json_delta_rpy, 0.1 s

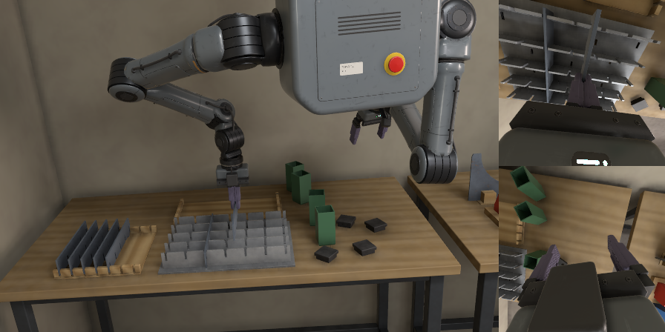R 408 -210 252, 43 4 -90, 15 -99 3, 94. L 293 262 130, 1 0 -100, -19 -98 0, 5. Base. Camera -1050 414 742, 93 -14 -34, -18 -98 -8

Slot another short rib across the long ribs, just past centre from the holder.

{"left": {"position": {"x": -1.5, "y": -7.5, "z": -6.0}, "grip": 0.00}}
